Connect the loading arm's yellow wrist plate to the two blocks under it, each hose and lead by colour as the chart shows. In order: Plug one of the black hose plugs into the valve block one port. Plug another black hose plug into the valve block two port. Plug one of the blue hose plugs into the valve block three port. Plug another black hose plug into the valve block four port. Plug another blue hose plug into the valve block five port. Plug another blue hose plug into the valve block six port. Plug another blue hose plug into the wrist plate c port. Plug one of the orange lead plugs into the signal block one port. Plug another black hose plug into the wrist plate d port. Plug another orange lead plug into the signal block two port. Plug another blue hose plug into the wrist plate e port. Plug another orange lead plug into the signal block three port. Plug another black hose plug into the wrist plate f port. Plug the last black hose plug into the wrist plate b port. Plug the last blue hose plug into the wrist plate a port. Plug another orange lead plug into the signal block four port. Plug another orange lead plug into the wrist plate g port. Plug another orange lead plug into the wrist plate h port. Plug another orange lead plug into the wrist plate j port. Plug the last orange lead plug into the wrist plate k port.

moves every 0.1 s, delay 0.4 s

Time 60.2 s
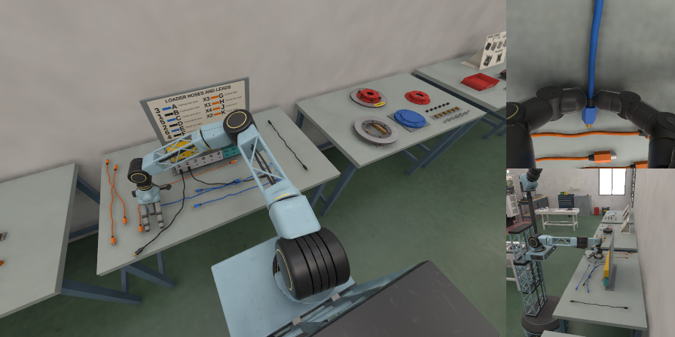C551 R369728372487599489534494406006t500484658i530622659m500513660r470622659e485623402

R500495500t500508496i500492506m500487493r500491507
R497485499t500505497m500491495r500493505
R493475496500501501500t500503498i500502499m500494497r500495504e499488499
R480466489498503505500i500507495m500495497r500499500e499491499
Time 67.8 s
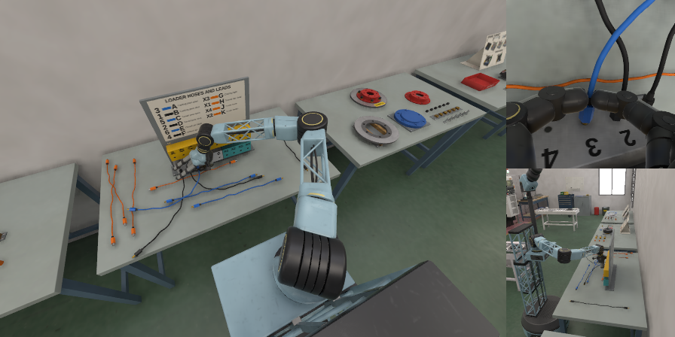C551 R419715423465594502416469454002t500485659i530616665m500510660r470618662e556629407

R497497509t500507496m500491495
Rt500508496i500502498m500490495r500498501
R498498508t500509495m500489494r500498501
R498499507m500489493r500498501
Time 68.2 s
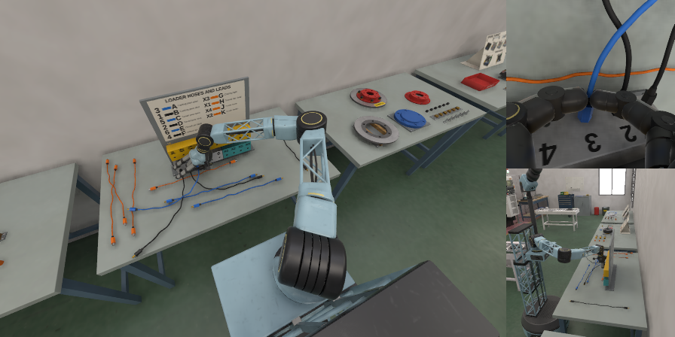C551 R418715425465594502416470454001t500484659i530616665m500509660r470615664e555628408

R500499504t500510495m500488493
R500499502t500510494i500504497m500487492r500499501
hold
Rt500511494m500485491r500498502
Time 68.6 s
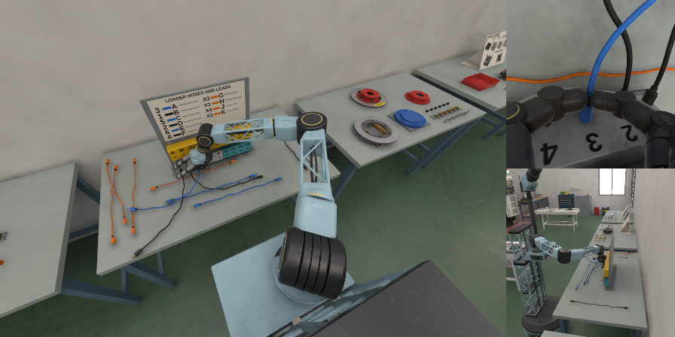C551 R419715426465594502416469454001t500485659i530613666m500509660r470613666e555629408

hold
Rt500512493i500501499m500484490r500497502
R499499501t500510494i500502498m500486491r500499500
Rt500504496i500505496m500494495r500506495
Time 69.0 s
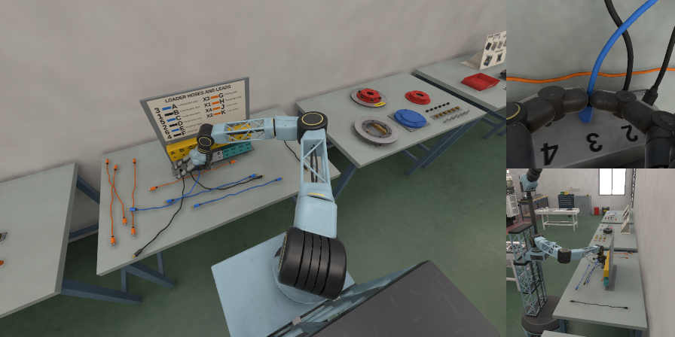C551 R419715425464593503417469454001t500485659i530615666m500509660r470612667e556629407

R500499500t500497498m500505498r500513490
R500499499t500495499i500506496m500508499r500513490
R501498499t500495499i500505496m500509500r500509493
R501498498i500506494m500506501r500505496
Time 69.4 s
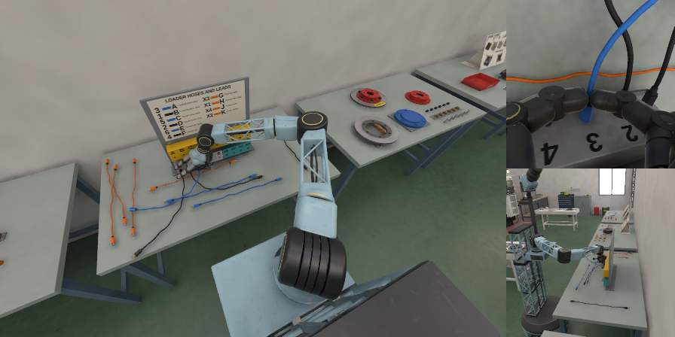C551 R419715425464593503417470454001t500485659i530614666m500509661r470611668e556629407

R503494497
R506486494e508493499
R517479489499500499500
R532476483497499498500
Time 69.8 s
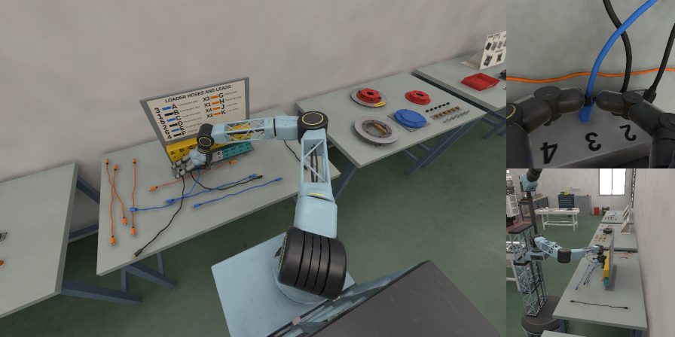C551 R419715425464593503417470454013t500481658i530620661m500517659r470623658e556629407

R548479485496503497500e540485488
R558485492495511496500e547485484
R561493499495520494500e546481482
R559497504496526493500e536478483
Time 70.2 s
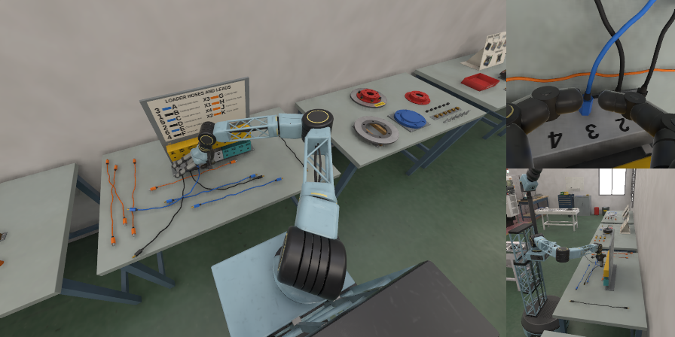C551 R424709421465594502416470454015t500480657i530624657m500518660r470625657e560626406

R554500507496529492500e529479485
R551501509496530492500e522480487
R548502510496531492500e518480488
R545501510497531492500e514480489
